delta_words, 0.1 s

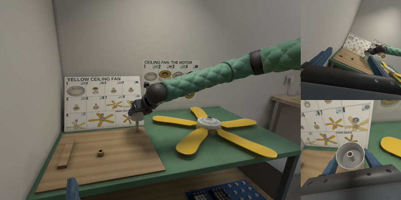R -57 296 772, -42 63 66, 84 0 54, 74. L -161 203 166, -37 -8 93, 92 -20 35, 110. Base. Camera 416, 1 29 96, 100 -3 0

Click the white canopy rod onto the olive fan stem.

R left 1 up 1 near 1 tipaway 0 close 15 L right 0 tipaway 0 B500500500
